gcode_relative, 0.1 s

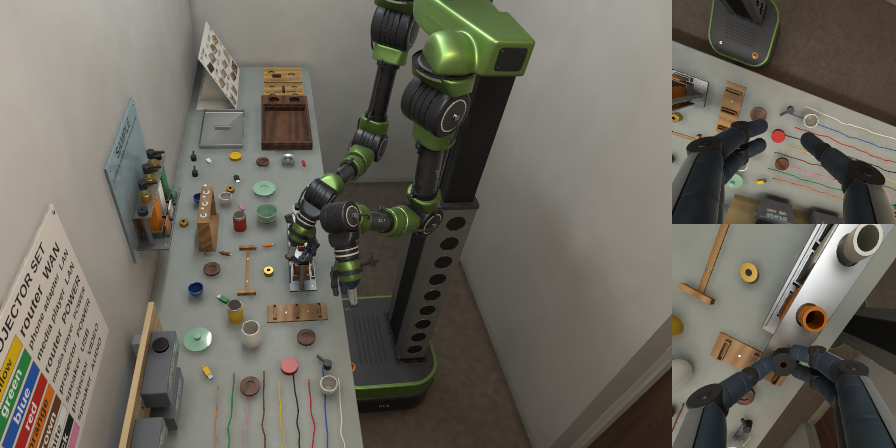R 371 165 151, -4 -3 -100, -82 -57 5, 17, tips 0 -20 143, 12 14 145, -12 14 145. L 284 424 275, 0 0 -100, -25 97 0, 36, tips 0 27 145, 12 -26 147, -12 -26 147. Base. Camera 466 1187 1288, -13 -71 -69, -99 12 7

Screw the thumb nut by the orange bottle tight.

T1 G91 G1 X-0.4 Y-0.1 Z-0.2 A0.0 B-0.1 C-12.6 S2.0
T1 M100 (thumb) 0.0 0.9 -0.1
T1 M100 (middle) 0.0 -1.4 -1.4
T2 G91 G1 X0.0 Y0.0 Z0.0 A0.0 B0.0 C0.0 S35.8
